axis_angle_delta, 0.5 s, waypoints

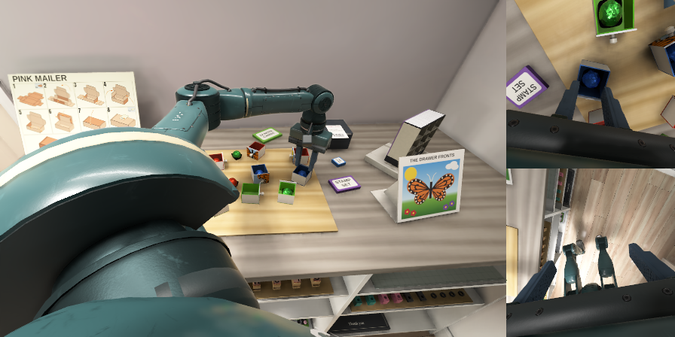R 403 -106 351, 0 0 -100, 0 -100 0, 110. L 504 427 69, -3 -2 -100, -39 92 -1, 34. Base. Head 57 40. Camera 76 71 504, 42 64 -65, 84 -55 0

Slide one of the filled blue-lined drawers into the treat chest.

right position: 0.0 0.0 0.1
left position: 3.7 1.6 0.2; rotation: -0.33 0.94 0.02 5.7
base: 0.0 0.0 0.0
head: -0.1 0.0
